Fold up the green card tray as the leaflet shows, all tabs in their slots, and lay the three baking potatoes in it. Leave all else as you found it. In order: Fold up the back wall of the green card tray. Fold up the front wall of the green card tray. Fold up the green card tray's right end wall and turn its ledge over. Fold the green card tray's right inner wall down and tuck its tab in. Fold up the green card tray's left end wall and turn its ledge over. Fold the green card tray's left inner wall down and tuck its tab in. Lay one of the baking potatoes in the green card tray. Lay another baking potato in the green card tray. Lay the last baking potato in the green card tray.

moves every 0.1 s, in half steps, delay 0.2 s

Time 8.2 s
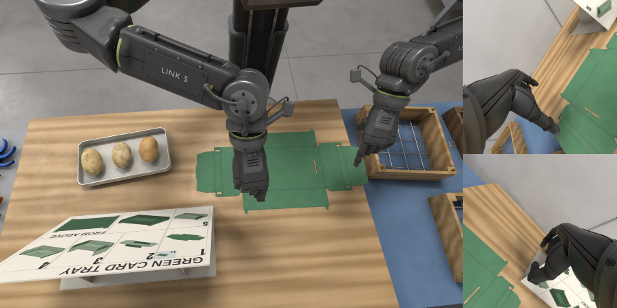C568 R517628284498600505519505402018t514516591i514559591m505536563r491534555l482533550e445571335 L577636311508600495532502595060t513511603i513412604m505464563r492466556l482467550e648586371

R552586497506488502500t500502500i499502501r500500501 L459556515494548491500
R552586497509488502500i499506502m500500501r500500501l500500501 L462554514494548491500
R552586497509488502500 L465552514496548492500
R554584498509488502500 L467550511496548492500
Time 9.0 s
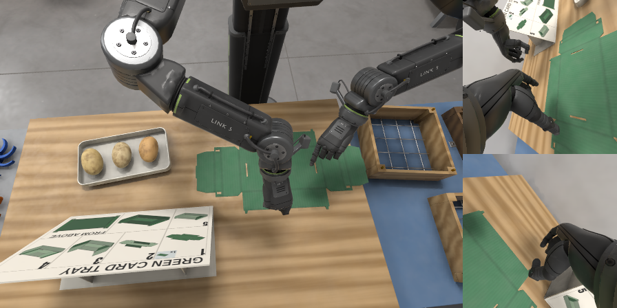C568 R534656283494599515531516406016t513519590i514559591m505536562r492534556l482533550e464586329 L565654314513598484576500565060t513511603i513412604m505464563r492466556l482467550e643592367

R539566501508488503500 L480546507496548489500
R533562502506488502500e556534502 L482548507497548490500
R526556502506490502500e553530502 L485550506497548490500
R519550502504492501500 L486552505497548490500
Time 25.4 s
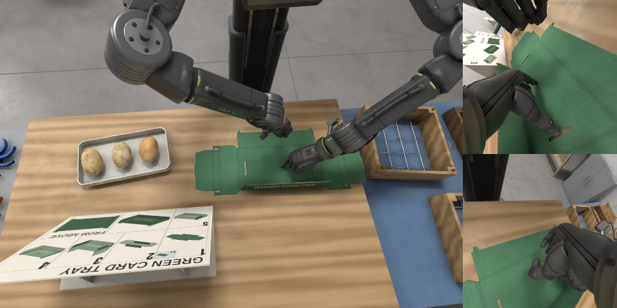C568 R535669336484597483575523563015t514520590i514559592m505536562r492534556l482533550e464580328 L558685315508599490599493510062t513511603i513409603m505464563r492466556l482467550e626594353

R521526533500450503500
R521530533500450503500 Li502500499
R518534529500450503500
R514538525500454503500
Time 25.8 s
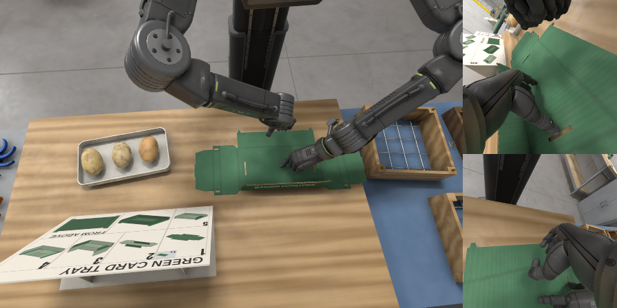C568 R539674342489597479551524583015t514520590i514559592m505536562r492534556l482533550e472584327 L558685315508599490599493510062t513511603i513409603m505464563r492466556l482467550e625594353

R510538517e539528501
R504534511499484502500
R502522507 Li501500499
hold
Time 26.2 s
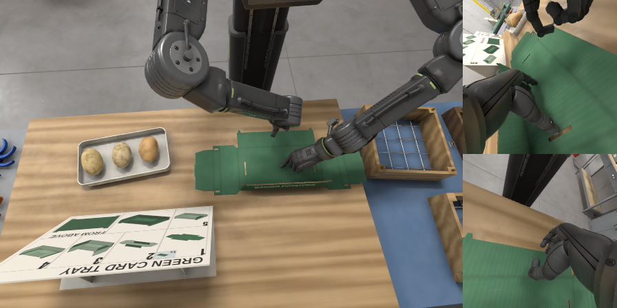C568 R540679344491597478536524590015t514520590i514559592m505536562r492534556l482533550e478589327 L558685315508599490599493510062t513511603i513409603m505464563r492466556l482467550e626594353

hold
hold
R496518505505500496500 L499520504
R497536508511500496500 L499528504i502500500
R495544506512500494500 L501530506
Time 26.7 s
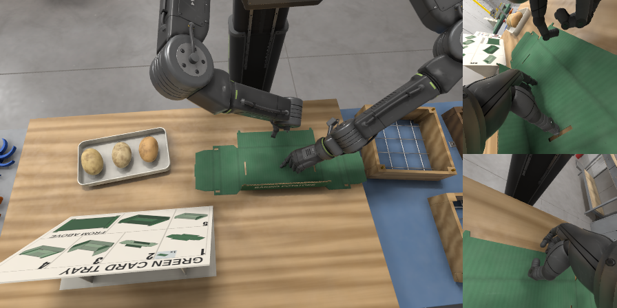C568 R541681344491597477536524590015t514520590i514559592m505536562r492534556l482533550e479590328 L558685316508599490599493509062t513511603i513409603m505464563r492466556l482467550e626594353

R497540500511500496500 L499528504i503500500
R496528492
R496516485 Li505501500
R498506483
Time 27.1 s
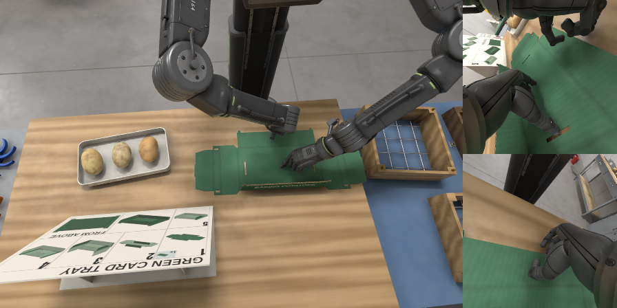C568 R541687346493598483536518592015t514520590i514559592m505536562r492534556l482533550e478597330 L558685316505599489599496509062t513511603i510408602m505464563r492466556l482467550e626596354

R498504483 Li506501500
R498504486
Ri500500501 Li507501500
hold
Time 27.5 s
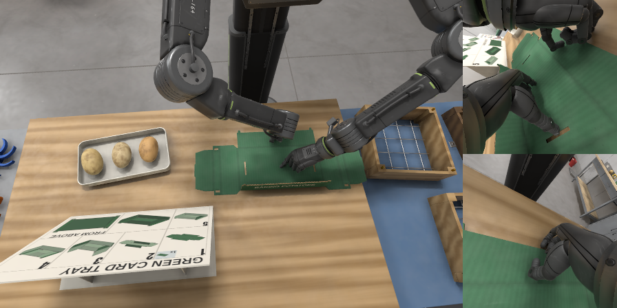C568 R541688344494599485536517592015t514520590i514559591m505536562r492534556l482533550e478598330 L558685316505599489599496510062t513511603i510409602m505464563r492466556l482467550e626596354

hold
R496504495 Li508501500
Ri500499502 Lt500499500
R496502495i499499502
R496498495497500500500 Li509501500
R496492495494500501500i499498501
R498488496493500502500
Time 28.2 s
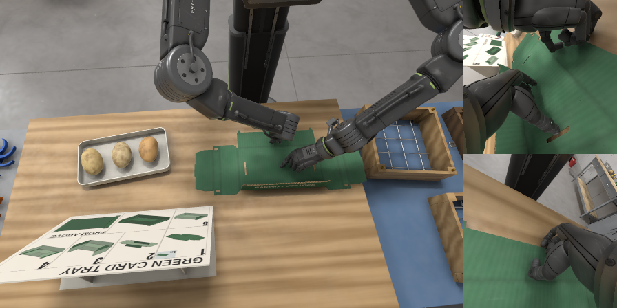C568 R541687343494599485536517592016t514520590i514560592m505536562r492534556l482533550e478598330 L558685316505599489599496510061t513511603i511409603m505464563r492466556l482467550e626596354

R498486496493502502500i500497500e506476492
R498486499493500502500 L499526504
R498490503494500501500i501495498
R497494510497500500500
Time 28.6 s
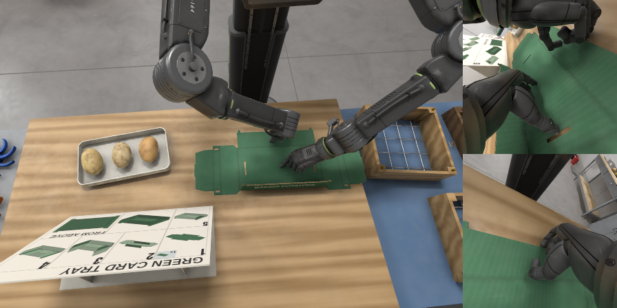C568 R541686343493598482536520591017t514519590i513562594m505536562r492534556l482533550e478595329 L558685316505599489599497510061t513510603i512409603m505464563r492466556l482467550e626596354

R497502518501500498500i500500499 Li508502501
R496512515504500498500 Li508502501
R496522509 Lt499500500i508502501
R497518498i500501500 Li508502501
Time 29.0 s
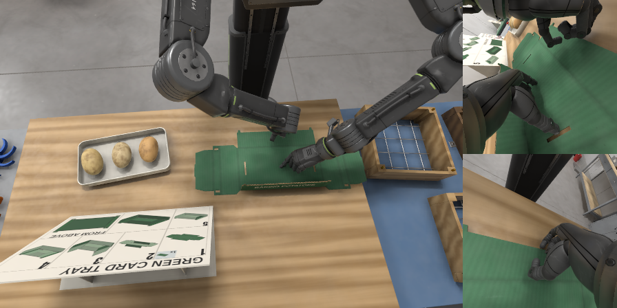C568 R541685344493598480536521591015t514519590i514558592m505536562r492534556l482533550e479594329 L558685316505599489599497510061t513510603i513409603m505464563r492466556l482467550e627596354

R500512487500500500500 Lt499500499
R500504477 L498526509t500501500
R499504472 L499526512t500500501
L499526512
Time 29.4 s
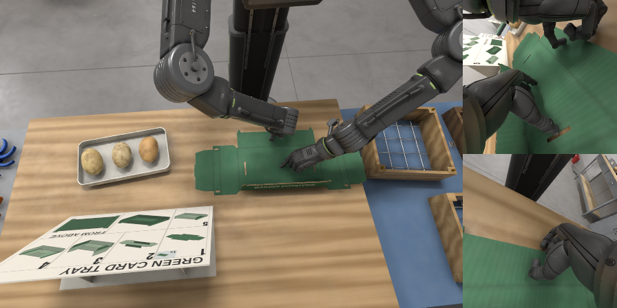C568 R541687344493598482536520591015t514520590i514558591m505536562r492534556l482533550e479596329 L558685316505599489599497510061t512510603i513409603m505464563r492466556l482467550e626596354

R498504483497502500500 Li509502501
R500500487486502505500i499497501 Li510502501
R500494490476500509500i499496501 Lt501500500i511502501
R500492493467500511500i499494500e523474492 Li511502501
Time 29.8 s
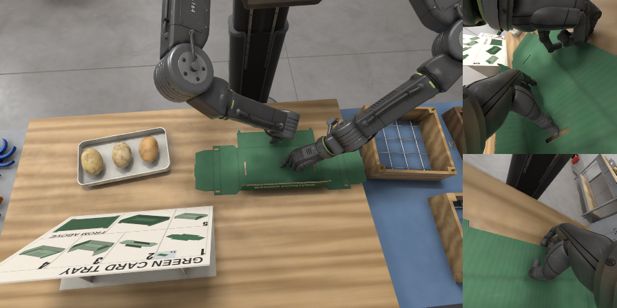C568 R540687342493598482536520591017t514520590i515563591m505536562r492534556l482533550e479596329 L558685316505599488599496511062t512511603i511409603m505464563r492466556l482467550e627595354

R502490491466500512500i499493500e521486496
R502490491467502511500i499491499e517492498 Li512502501
R502490491470502510500i500490499e516496499 Li512503501
R501490488477502508500i500488498e510500500
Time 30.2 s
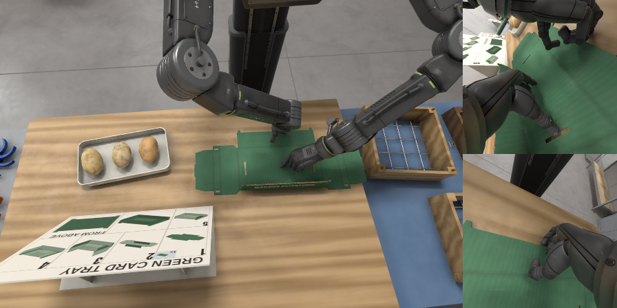C568 R540686342487593467533536587019t514519590i514565593m505536562r492534556l482533550e482593328 L558685316505599488599496511062t512511603i511409602m505464563r492466556l482467550e626595354

R501488486484502505500i500487497e502504501 Li513503501
R502488484i500485496e494504501 Lt501499500
R502488481i501483495e489506502
R502488477498502499500i501482494e489506502 Li514503501
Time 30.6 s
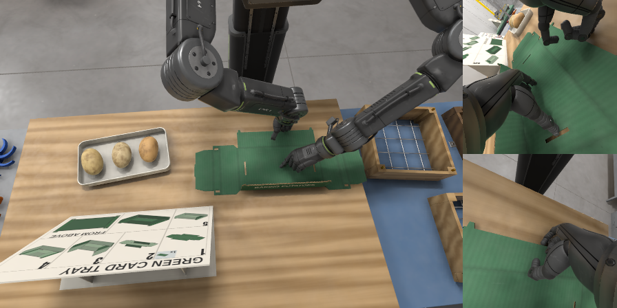C568 R540684342483588457531547583019t514519590i514566594m505536562r492534556l482533550e483593328 L558685316505599488599496511062t513511603i511408602m505464563r492466556l482467550e626595354

R501488476500502497500i502481494e486498499 Li514504501
R500486473i502481493
R499488474500502497500i502480493
R499492474i502479492 Lt499500500i515505502
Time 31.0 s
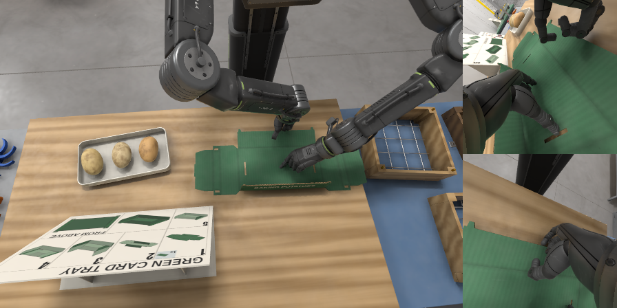C568 R541682341483588457531547583019t514519590i514565593m505536562r492534556l482533550e481594328 L558685316505599488599496512062t513510603i511408602m505464563r492466556l482467550e626595354

R500496477i503479493
Li516506502
Ri502484496 Lt500500499
Ri500493500 Lt500502499i516507503
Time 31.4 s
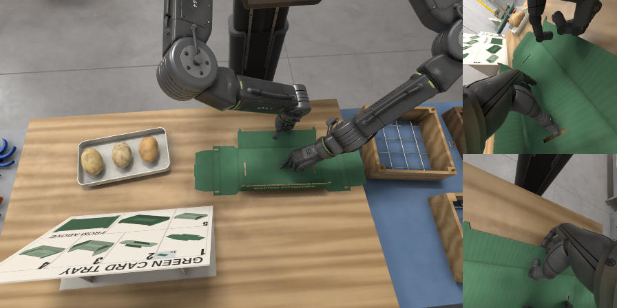C568 R541680340484589457532546583014t514520590i515556588m505536562r492534556l482533550e481593328 L558685316505599488599496512062t512510603i511407602m505464563r492466556l482467550e626595354

Ri498509505 Lt500503498
Ri498514505 Lt500501501i514508503
Ri498512504 Lt501499501
R496498502
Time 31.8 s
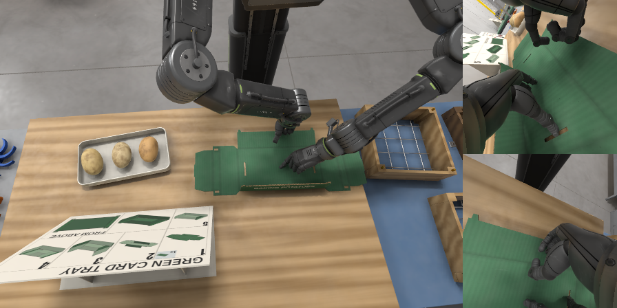C568 R541680338483589457532546582011t514520590i516549589m505536562r492534556l482533550e481593328 L558685315505599488599497512064t512512601i513407602m505464563r492466556l482467550e627595354

R496498502 Lt500499501i513509503
Ri500501500
Lt500499501
Li513509503
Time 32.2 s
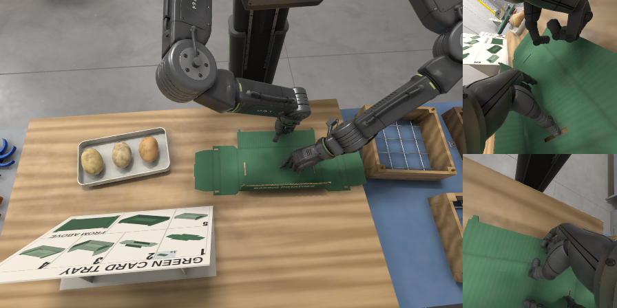C568 R541680338483588456533547582015t514520590i514558591m505536562r492534556l482533550e480592328 L558685315505599488599497512063t513511603i513407602m505464563r492466556l482467550e627595354

Lt500498500i513509503
Li513510503
Li513510503
R496500515507502498500 L500526510
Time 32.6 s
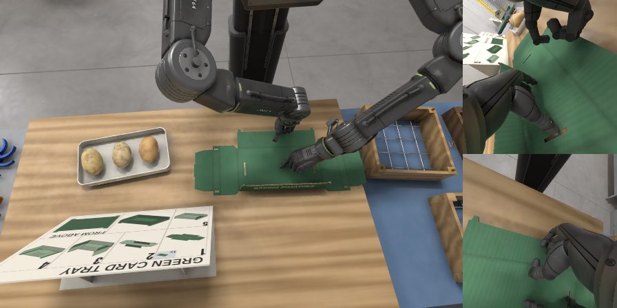C568 R541680338483588456533547582015t514520590i514559591m505536562r492534556l482533550e480592328 L558685315505599488599497512062t512511603i513408602m505464563r492466556l482467550e627595354

R495498536522502491500 L498526503504508488500t501499501
R494504545531502488500 L497526500
R495514534532502487500 Li511510503
R495524516530502487500 L499526504505506486500
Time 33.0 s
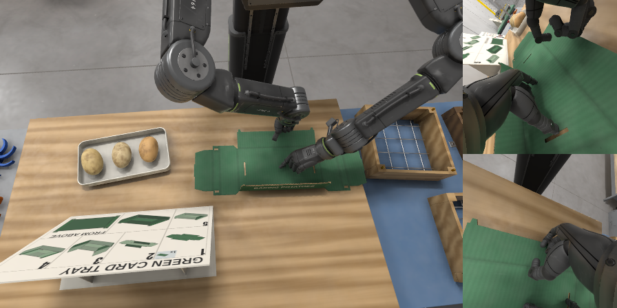C568 R541680343486592464535538586015t514520590i514559591m505536562r492534556l482533550e478594329 L557685315504599488599497511061t513510603i515409603m505464563r492466556l482467550e626596354

R496528505528502489500 Lt499499500
R496530499524500491500 Lt499500500
R497532498518500493500 Li509508502
R498528496 Lt500501500i509507502
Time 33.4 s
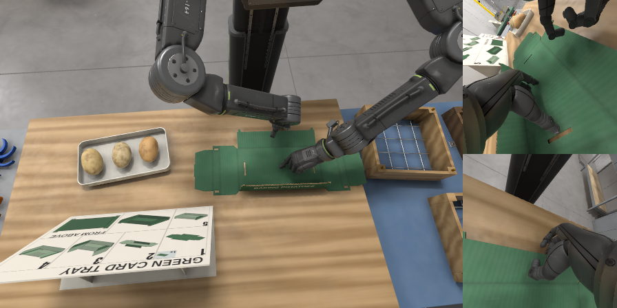C568 R540684345491597478537524590015t514520590i514559591m505536562r492534556l482533550e474600331 L557685314504599489599497510060t513509604i516410604m505464563r492466556l482467550e626597354

R500518490505500496500 Li509507502
R499508484 Li508506502
R500504480
R499502482t499500501
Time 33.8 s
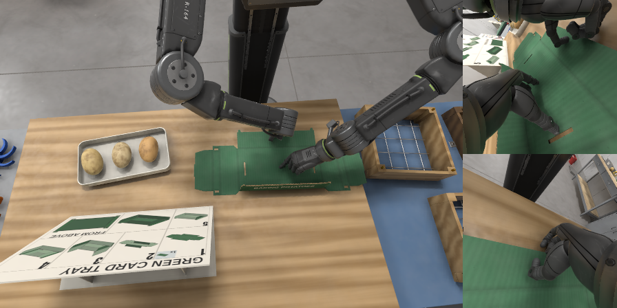C568 R540687344493599484537517591015t515520590i514559591m505536562r492534556l482533550e474603332 L557685314504599489599497510060t513510603i516410604m505464563r492466556l482467550e626597354

Li508505501
Li507505501
Ri499500501
Li507504501
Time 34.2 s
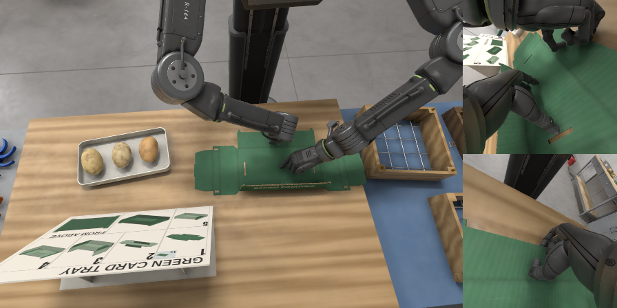C568 R541687342494599485537517591015t514520590i514559591m505536562r492534556l482533550e474603332 L557685314504599489599497510060t513510603i516410604m505464563r492466556l482467550e626597354

Rt500499501 Li506504501
Li506504501
R500500497492500504500i500499500 L503528510i506503501
R498494499477500510500e520470487 L500528513i505503501
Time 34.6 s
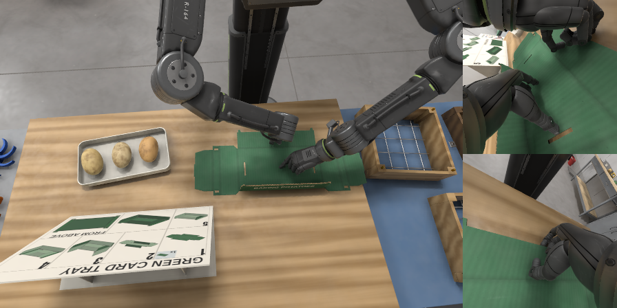C568 R540687342494599485537517591015t514520590i514560592m505536562r492534556l482533550e474603332 L557685314504599489599497509061t513510603i515410604m505464563r492466556l482467550e626597354

R500488500468500513500 L502528514i505503501
R500486500462500514500 Li505503501
R500484500465500514500t500500499i500498500 Li506503501
R500484500469500512500
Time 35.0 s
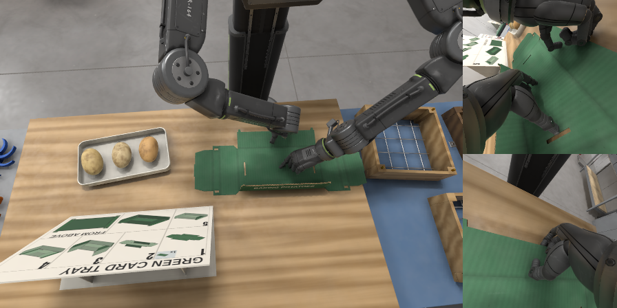C568 R540686342488595471536532588016t514519591i514560592m505536562r492534556l482533550e477598330 L557685315504599489600497509061t512510603i512409603m505464563r492466556l482467550e626596354

R500486500477500508500
R498486499484500505500 Lt501501500
R498488496e501496498 Li508504502
R498486493496500502500i500498499e493508502
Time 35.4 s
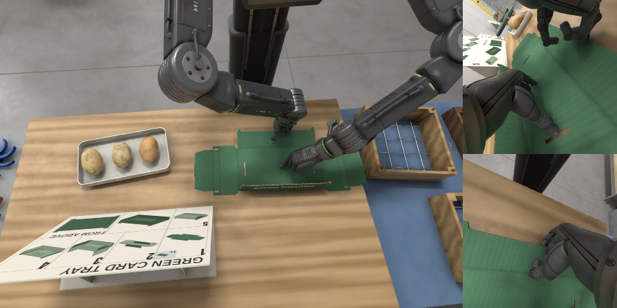C568 R540684341483589457534546582016t514520590i514560592m505536562r492534556l482533550e481595329 L557685315505599489600496509061t512510603i511409603m505464563r492466556l482467550e626596354

R499486492 Li509504502
R498486489503500500500
R498484489i500497498
R498484489i500496498
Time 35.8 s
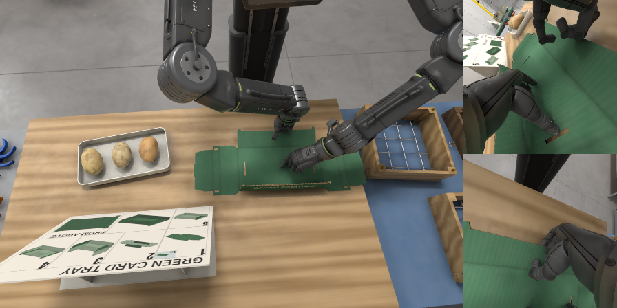C568 R541681340482588455533548581016t514520590i514561592m505536562r492534556l482533550e480595329 L557685315505599489600496509062t513511603i512409603m505464563r492466556l482467550e626596354

R498486489 Li510504502
Ri501494498
hold
Ri501493497 Lt501500500
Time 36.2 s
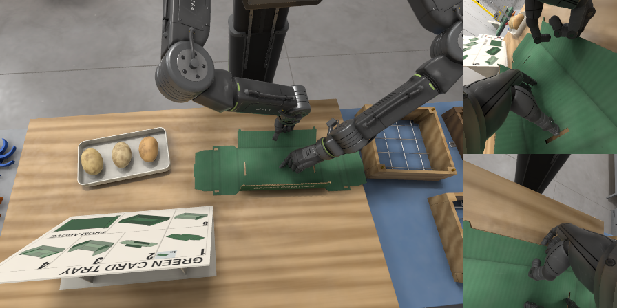C568 R540680339482588456533547582017t514519590i514562592m505536562r492534556l482533550e479594329 L557685315505599489599496509062t513511603i512409603m505464563r492466556l482467550e626596354

hold
Ri501493497 Li510505502
Ri501493497 Lt500499500
R500496497i501492497 Li511505502
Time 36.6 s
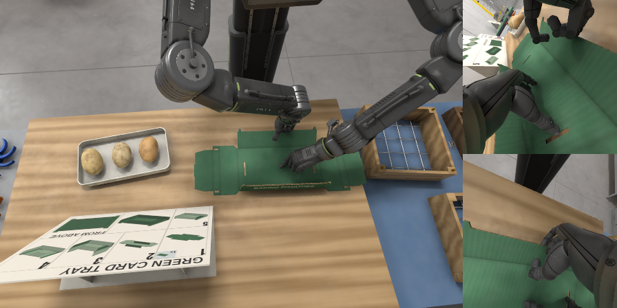C568 R540679339482588456533547582016t514519590i514561592m505536562r492534556l482533550e479594329 L557685315505599489599496509062t513511603i512409603m505464563r492466556l482467550e626596354

R499488494 Li511505502
R498480489 Li511505502
R498478476504500498500i501493498 Li511505502
R497480468507500498500
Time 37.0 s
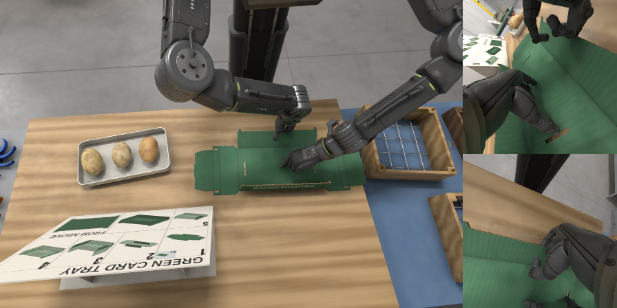C568 R541678338482588456533547582015t514520590i514559591m505536562r492534556l482533550e479593328 L557685315505599489599497510062t513511603i512409603m505464563r492466556l482467550e626596354

R487484460515500494500
R475490456520502490500 L500524507
R459494452526502489500 L499522504
R448498446527502488500 L499518502
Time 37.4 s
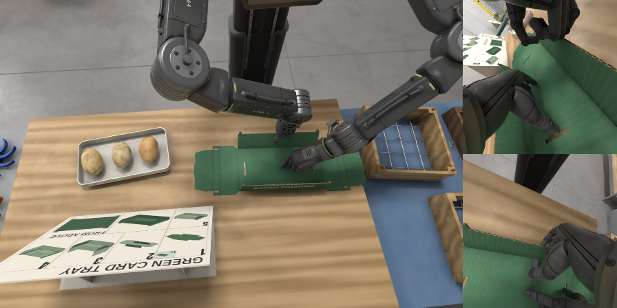C568 R540676334485591462534541584015t514520590i514559591m505536562r492534556l482533550e476592328 L557685315505599489599497510062t513510603i512408603m505464563r492466556l482467550e626596354

R442502444527500488500 L499518502i511506502
R440508443526500489500
R442516444523500490500
R448522446519500492500 L501520506i508505501
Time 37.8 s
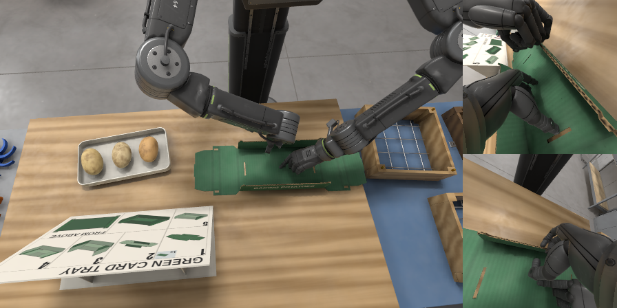C568 R532676326490596476536526589015t514520590i514559591m505536562r492534556l482533550e467594330 L557685315505599489599496510061t513510603i515409603m505464563r492466556l482467550e626596354

R457528451516500492500
R467534458514500495500i500495499 Li507504501
R479538464512500494500i500497500
R488538473511500496500 Li506504501
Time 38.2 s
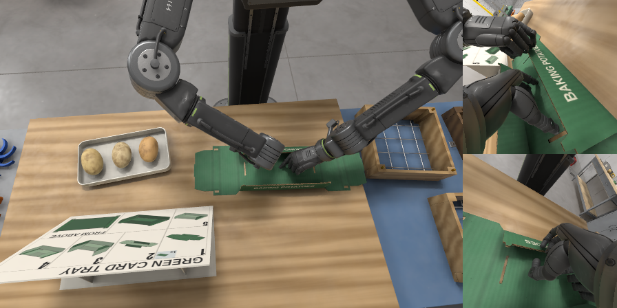C568 R525679319494599486537515592014t514520590i515556590m505536562r492534556l482533550e464598332 L557685314506599489599496509061t513510603i515409603m505464563r492466556l482467550e626596354

R493538480511500496500i499499501 Li506504501
R495532486511500496500i499500502
R496524492i499501502 Li505503501
hold
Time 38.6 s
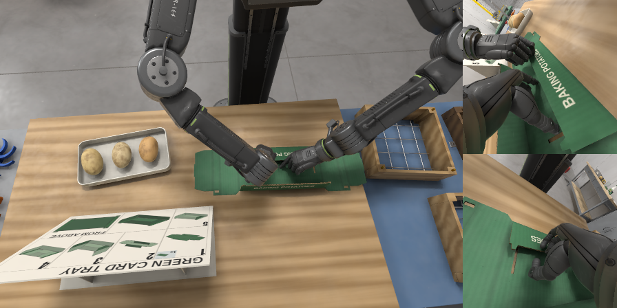C568 R524685315497600492537508592014t514520590i515555590m505536562r492534556l482533550e468603333 L557685314506599489599495509061t513510603i515409603m505464563r492466556l482467550e626596354

Ri499502502 Li504503501
Ri499503502 Li504503501
Li504503501
Ri498504503 Li504503501
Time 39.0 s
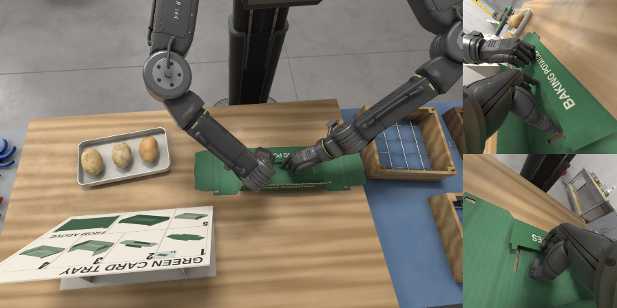C568 R524685315498600494538507592014t514520590i515556590m505536562r492534556l482533550e469604333 L557685315506599489599495509061t513510603i514409603m505464563r492466556l482467550e626596354

hold
Ri498505503
hold
Ri498506504 Li504502500
hold
R499504502i498507504e502496497
R498494506i498507504e495490496
R499482512e486482495 Li504502500
R497470520496502502500i498506503 Li503502500
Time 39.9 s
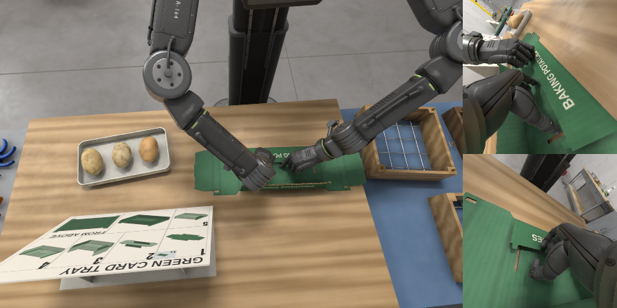C568 R524685315498600494537507593015t514520590i514558592m505536562r492534556l482533550e469603333 L557685315506599489600495509061t513510603i513409603m505464563r492466556l482467550e626596354

R497462530493502502500 Li503502500
R497462540490500503500i499502501
R497466548490500503500i499500500
R496476549493500502500i500498499
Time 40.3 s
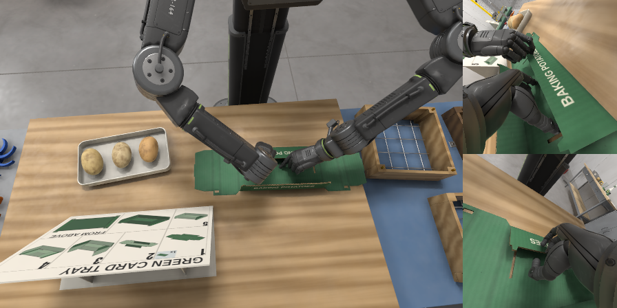C568 R524679320496599490538511592018t514519590i513564594m505536562r492534556l482533550e464599332 L557685315506599489600495508061t513510603i513409603m505464563r492466556l482467550e626596354

R496484549i500497498
R497492545i500497498
R497498538i500497498 Li504501500
R497502528i500498499
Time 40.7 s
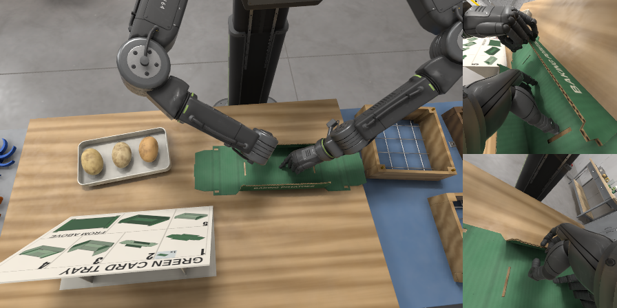C568 R524676326495599487538514592017t514519590i513561593m505536562r492534556l482533550e459596333 L557685315506599489600495508061t513510603i513409603m505464563r492466556l482467550e626596354

Ri500498499
hold
hold
R499500502
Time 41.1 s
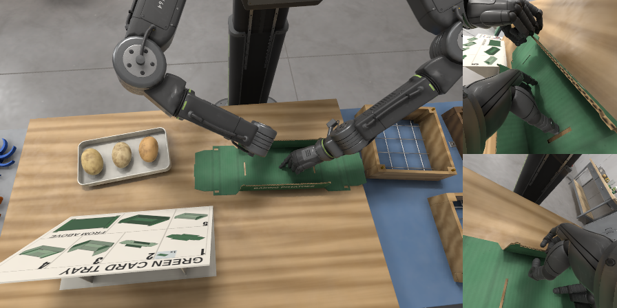C568 R523676330495599487538514592015t514520590i514559591m505536562r492534556l482533550e457596333 L557685315506599489600495508061t513510603i513409603m505464563r492466556l482467550e626596354

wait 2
Li503501500
Li503501500
R498502499 Li503501500
R500502497
R500502497
R500502497
Li504501500
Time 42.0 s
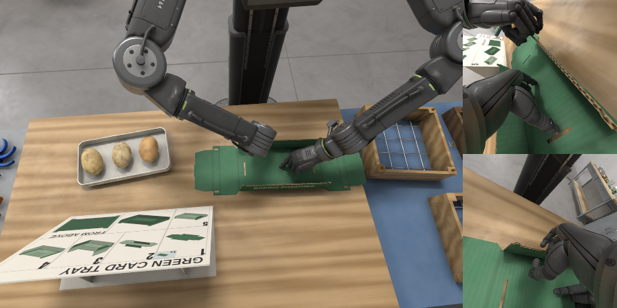C568 R524677330495599487538513592015t514520590i514559591m505536562r492534556l482533550e458596333 L557685315506599489600495508061t513510603i513409603m505464563r492466556l482467550e626596354

Li504501500
Li504501500
Li504501500
R498498499 Li504501500
R498488499 L500514503i504501500
R498472499e496478495 L500508503i504501500e482490487
R497458500 L500500503i504501500e487484488
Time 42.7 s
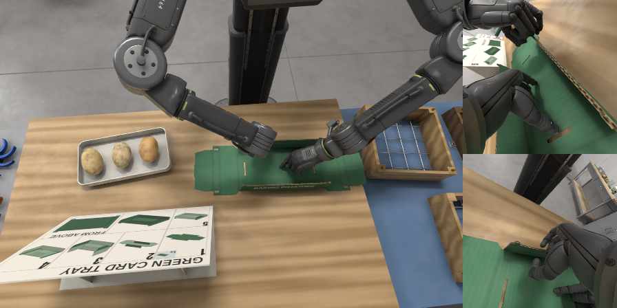C568 R524676329495599487538513592015t514520590i514559591m505536562r492534556l482533550e458596333 L557685315506599489600495508061t513510603i513409603m505464563r492466556l482467550e626596354

R497446500 L499492504i504501500e488478486
R491442498501508498500 L488490503i503501500e482482484
R482442494502520497500 L472490504i503500500e473486480
R468450489504532495500 L472494504i501499499e473492482
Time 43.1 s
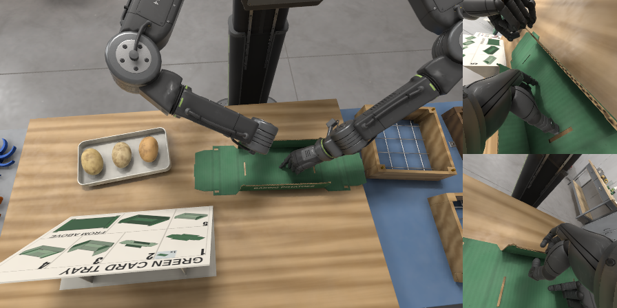C568 R523669329496599488539513591015t514520590i514559591m505536562r492534556l482533550e455591333 L557684315508599490599493508060t513510603i515411604m505464563r492466556l482467550e625593353

R456460485505540494500 L480500503i501496498
R447470481504546491500 L490506503i501495497
R442478477504548491500 L498512503i500494497
R438486476504548491500 L500516503t500501500i500494497
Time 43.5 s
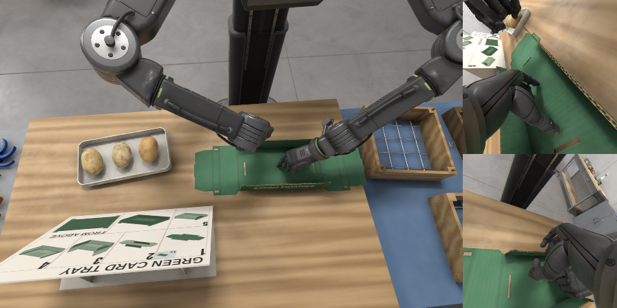C568 R516661326497600491559509580015t514520590i514559591m505536562r492534556l482533550e445587337 L553684315510599490599491508059t513510603i516413605m505464563r492466556l482467550e622592350

R436490475506548492500 L500522503i500493496
R434496471504548491500 Li499493496
R432500471507548490500 Li499492496
R431506469506550489500 Li499492496
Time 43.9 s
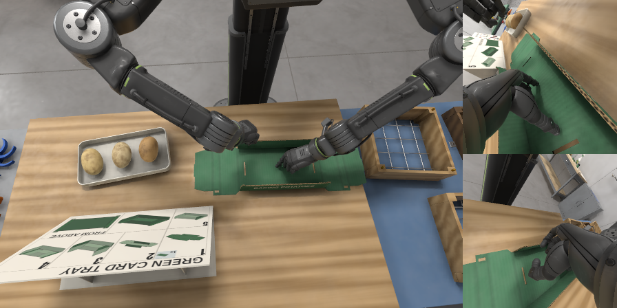C568 R508659323500600493576505564015t514520590i514559591m505536562r492534556l482533550e434587344 L553684315508599490599493508061t513511603i514412604m505464563r492466556l482467550e622594351

R428508469506550489500e451496549
R430514470504548491500
R432516471504548491500 Li501497498
R433522473504548491500 Li501498498
